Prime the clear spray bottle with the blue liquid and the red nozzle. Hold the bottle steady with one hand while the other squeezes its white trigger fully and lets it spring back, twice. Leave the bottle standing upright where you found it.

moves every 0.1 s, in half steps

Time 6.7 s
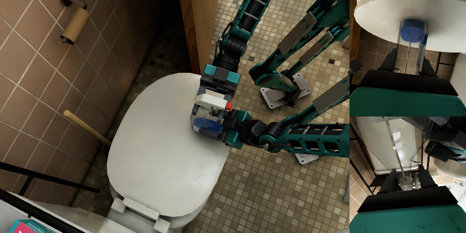C569 R491683313464500407593508464054e548641413 L490716321422550538456501410055e584637285

R498502500500500500490
R498500500500500500490
R500500498500500498490
hold
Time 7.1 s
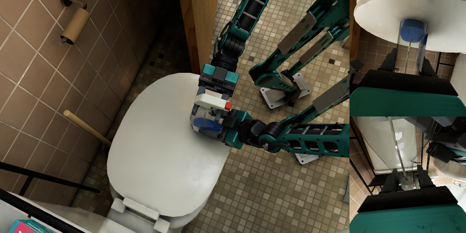C569 R491683313464500407593510464050e547641413 L490716321422550538456501410055e584637285

R502500498
R502500498498500498500
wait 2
R506500496498500494511
R510500496496500492523
R514498493493500488500
R508500496495500488518
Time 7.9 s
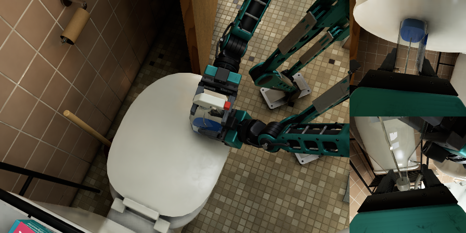C569 R492683312464500407593506464073e548641413 L490716321422550538456501410055e584637285

R506500498498500492500
hold
hold
hold
